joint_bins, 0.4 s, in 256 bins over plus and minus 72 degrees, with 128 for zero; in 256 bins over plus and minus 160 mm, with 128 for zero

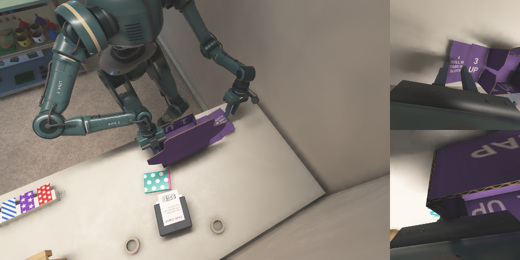R joints 40 57 -78 120 21 -75 91, 407 -258 25, 47 -16 -87, 32 95 0, 9. L joints 35 9 -23 84 37 -100 10, 519 101 82, 8 -31 -95, -31 -91 27, 30. Torso joints 390. Base. Camera 736 -440 915, -29 38 -88, 74 67 4

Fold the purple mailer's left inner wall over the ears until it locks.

128 128 128 128 128 128 128 16 127 132 137 115 139 135 115 14 128 128 128 128
